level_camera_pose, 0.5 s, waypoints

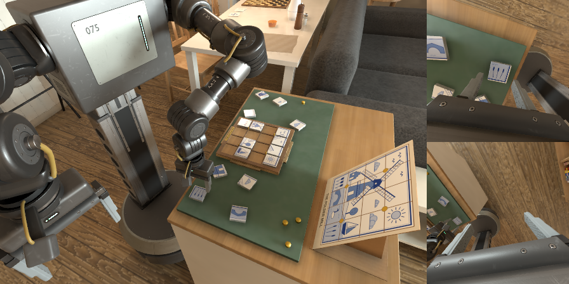R -239 371 167, 0 100 0, -66 0 -75, 110. L -96 659 475, 0 100 1, -92 0 39, 62. Base. Camera 724, -5 70 72, 100 7 0
R440593292500600500434500425110 L476665369500600501408500539062 B500500500

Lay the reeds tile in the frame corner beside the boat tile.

L475673368500600500408500538062
